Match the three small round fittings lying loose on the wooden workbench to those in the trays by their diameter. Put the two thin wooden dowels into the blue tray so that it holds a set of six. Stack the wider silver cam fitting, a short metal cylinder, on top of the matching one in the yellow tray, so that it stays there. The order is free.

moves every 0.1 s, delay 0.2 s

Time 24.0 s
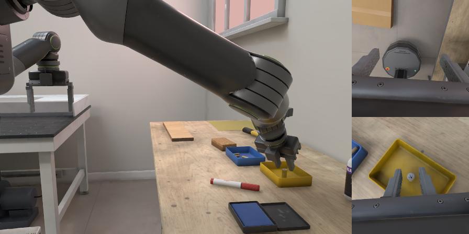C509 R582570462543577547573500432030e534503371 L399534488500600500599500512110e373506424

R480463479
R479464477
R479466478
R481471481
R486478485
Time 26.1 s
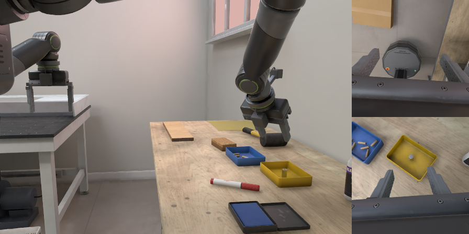C509 R568546448543577546573500432060e543452370 L399534488500600500599500512110e373506424

done
